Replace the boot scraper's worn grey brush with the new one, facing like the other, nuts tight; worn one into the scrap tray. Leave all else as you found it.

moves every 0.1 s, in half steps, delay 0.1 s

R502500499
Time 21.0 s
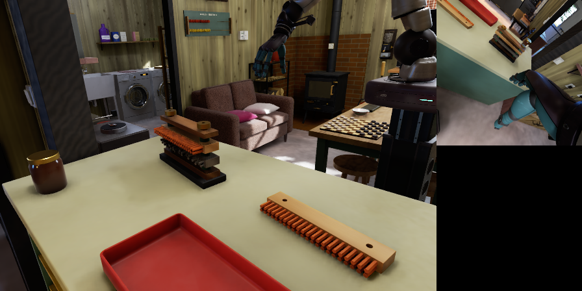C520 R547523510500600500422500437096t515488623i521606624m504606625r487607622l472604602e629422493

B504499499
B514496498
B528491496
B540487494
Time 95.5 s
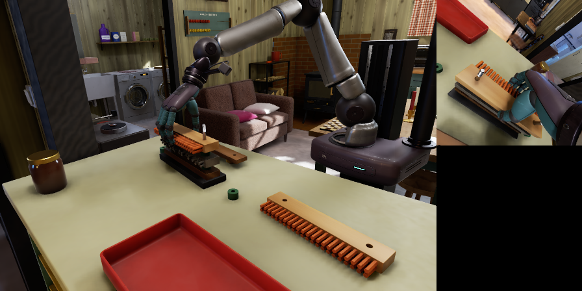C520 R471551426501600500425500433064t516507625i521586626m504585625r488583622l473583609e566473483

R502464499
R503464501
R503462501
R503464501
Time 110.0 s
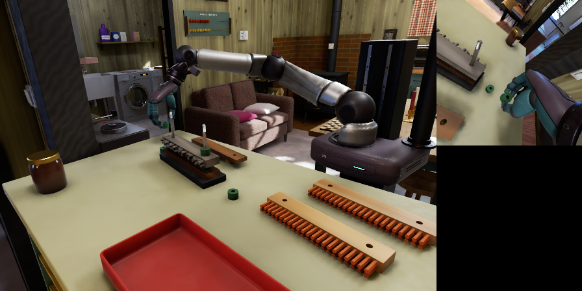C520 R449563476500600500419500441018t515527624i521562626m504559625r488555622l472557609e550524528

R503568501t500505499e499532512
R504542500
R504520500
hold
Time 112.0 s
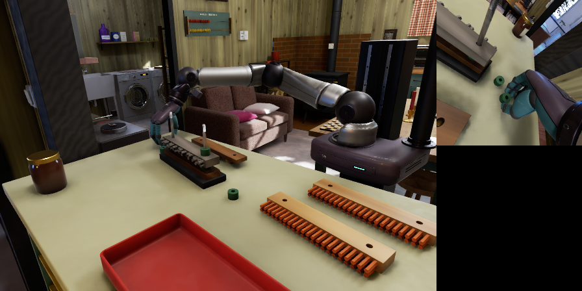C520 R449574476500600500419500441027t514523624i521566626m504564625r488560622l472562609e551527530

R506410495m500507500l500510500e500464487
R512386483t501502500i500501500e502454481
R519376471l500502500e502448477
R530378452
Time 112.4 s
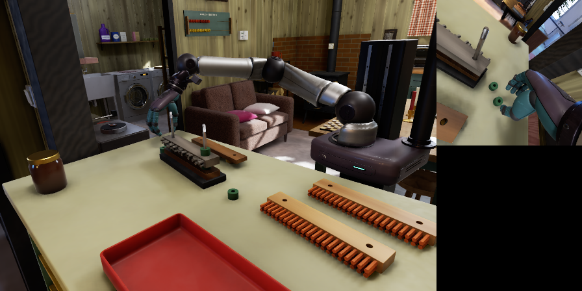C520 R450558474500600500419500441037t515520624i521573625m504573625r488573622l472574609e551519527

R540386436
R550402419
R558418408e513442472
R565438396e513448472
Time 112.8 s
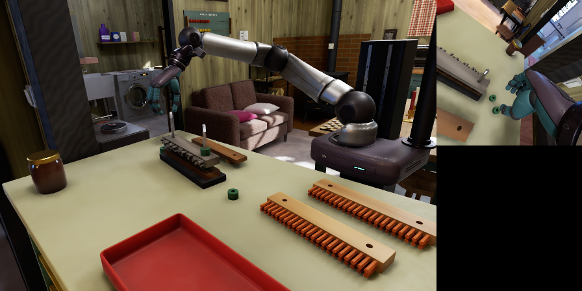C520 R457540463500600500419500441037t515521624i521573626m504573625r488573622l472575609e553508522

R569452389e513452472
R573468383e511452468
R573478383e509456467
R575490382e507458463
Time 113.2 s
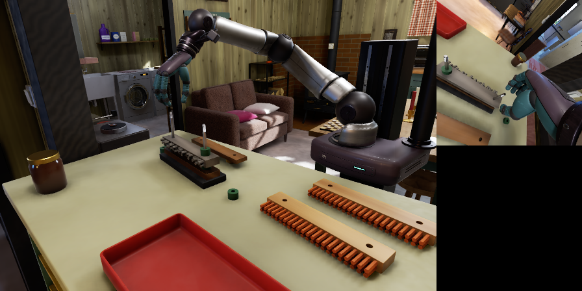C520 R468532444500600500419500441037t515521624i521573626m504573625r488573622l472575609e555500516

R575496382e503460461
R574506381e501460455
R570516387e498464454
R560532403e496474460
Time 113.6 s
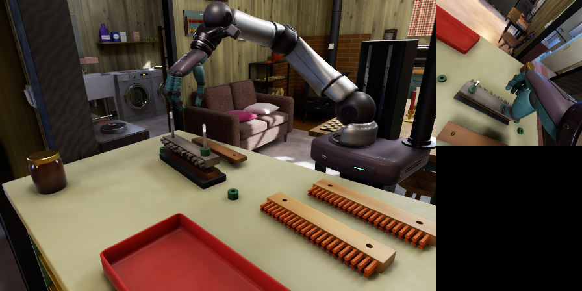C520 R480532423500600500419500441037t515521624i521573626m504573625r488573622l472575609e556493509

R547544427
R529558455
R516568479
R506574495e489512505
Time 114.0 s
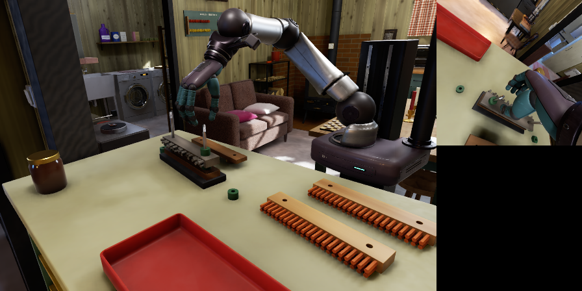C520 R487540411500600500419500441037t515521624i521573626m504573625r488573622l472575609e555491505

R503574501e486516507
R503566501
R503554501
R503536501
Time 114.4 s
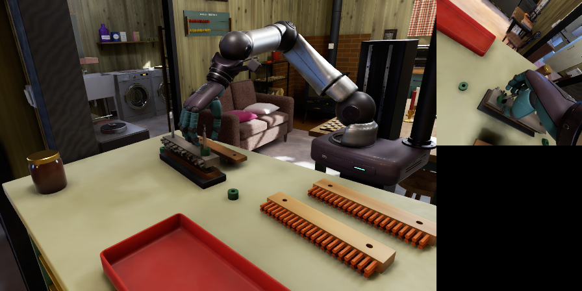C520 R487552411500600500419500441037t515521624i521573626m504573625r488573622l472575609e552493505

R503522501
hold
hold
hold
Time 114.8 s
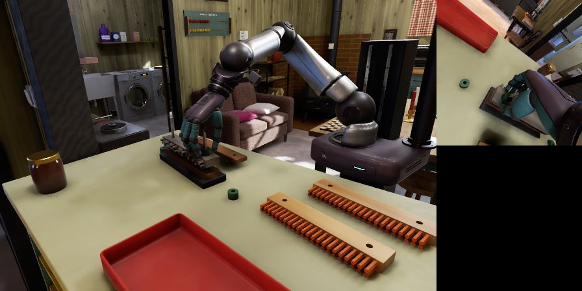C520 R487557411500600500419500441037t515521624i521573626m504573625r488573622l472575609e552493505

hold
Rt500511500i500494500m500489500r500489500l500489500
hold
Rt500506500i500493500m500495500r500495500l501495500
Rt500503500i500493500m500497500r500497500l501498500
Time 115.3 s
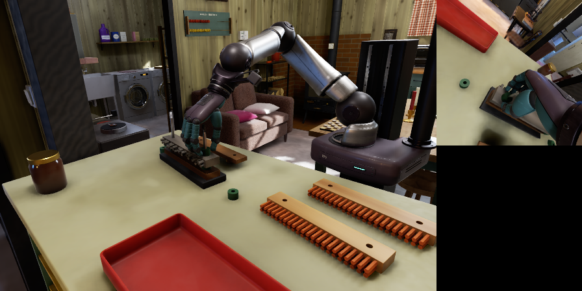C520 R487557411500600500419500441021t515530624i521568626m504564626r488564622l472565609e552493505

Rt500502499i500498499r500496500l500496500
Rt500508498i500497499m501497499
Rt501511496i500496498m501497498
hold
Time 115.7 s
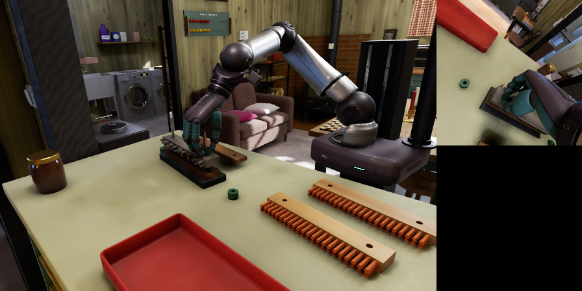C520 R487556411500600500419500441018t515531624i521564625m504564626r488560622l472562609e552493505

R503496501t501511497i499494498m500494498r500498500l501499500
R503490501
R503478501
R503464501l500499500
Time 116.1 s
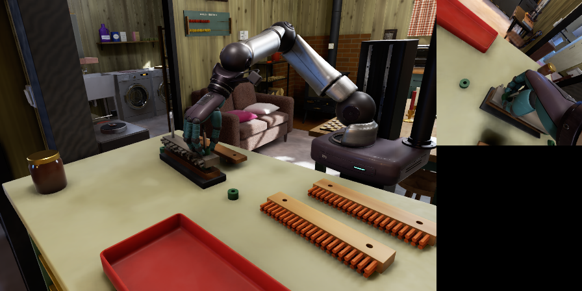C520 R487556411500600500419500441017t516532624i521564625m504563625r488558622l473561609e552493505

R503448501t500511497e505496502
R503434501t500512497
R503424501
R503420501
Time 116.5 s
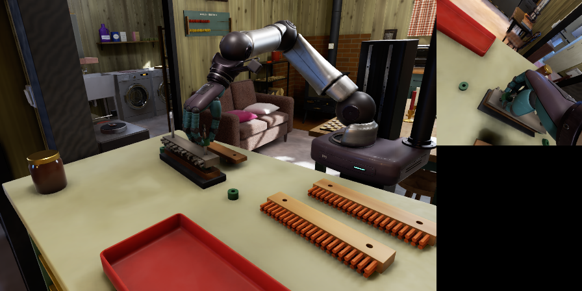C520 R487547411500600500419500441017t516532624i521564625m504563625r488558622l473560609e554491505

R503420501
R503422501e507490492
R514430498
R535444494
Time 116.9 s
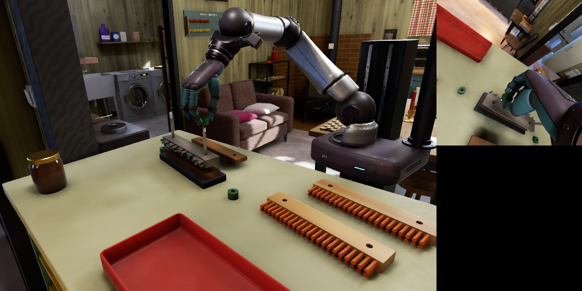C520 R487533411500600500419500441017t516532624i521564625m504564626r488558622l473560609e556489504

R565462487
R593482482
R610508479e549472510
R611538478e545478512
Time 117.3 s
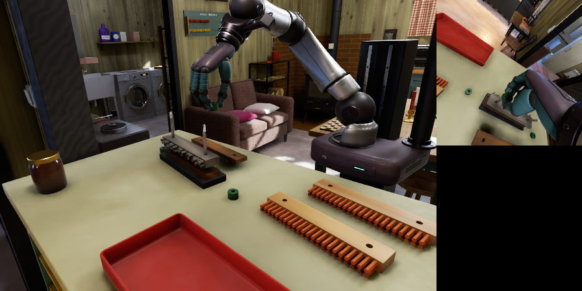C520 R498527408500600500419500441017t515532624i521564625m504564626r488558622l473560609e563484504

R599568479e536484510
R581594484e526486503
R561610489e515488495
R545620492e507488486
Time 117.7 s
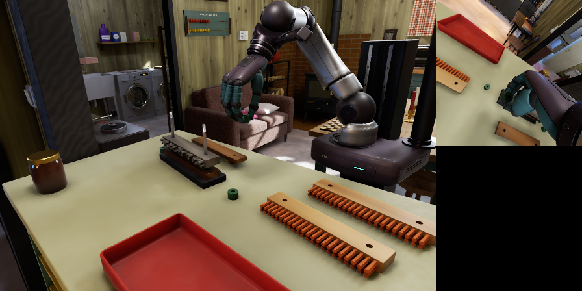C520 R514540405499600500419500441017t516532624i521564625m504564626r488558622l473560609e568481505

R531626496e500486476
R521628497e493484463
R515618499e488486457
R509600500
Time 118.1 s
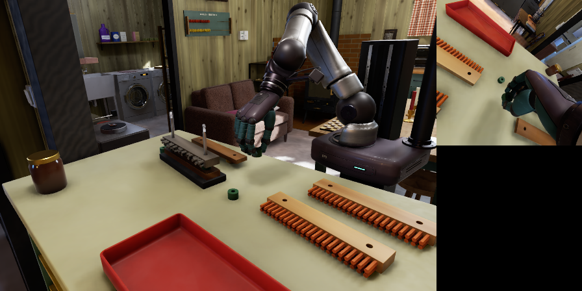C520 R519561403500600500419500441017t516532624i521564625m504564626r488558622l473560609e568479499

R507574501
R503548501
R501528502
R501512502
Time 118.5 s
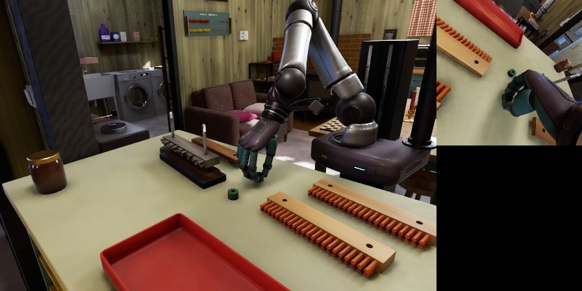C520 R520574403500600500419500441017t516532624i521564625m504564626r488558622l473560609e565478494

hold
hold
Rm500493498
hold
